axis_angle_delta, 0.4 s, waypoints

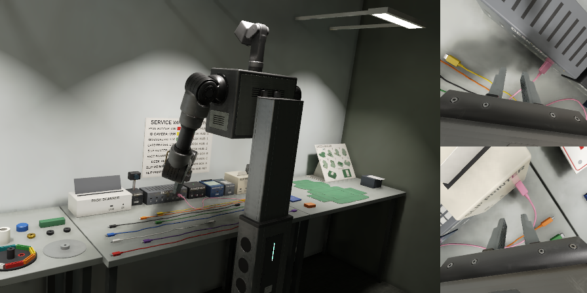R 423 -460 848, 24 -12 -96, -44 -90 0, 29. L 466 63 848, 25 10 -96, 38 -92 0, 29. Base. Camera -1086 1131 1436, 75 -64 -17, -64 -76 10

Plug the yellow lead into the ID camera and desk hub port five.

right position: -1.9 4.7 -0.3; rotation: 0.07 0.07 -1.00 26.1
left position: -3.0 5.4 -0.2; rotation: -0.04 0.06 1.00 25.4
base: 0.0 0.0 0.0
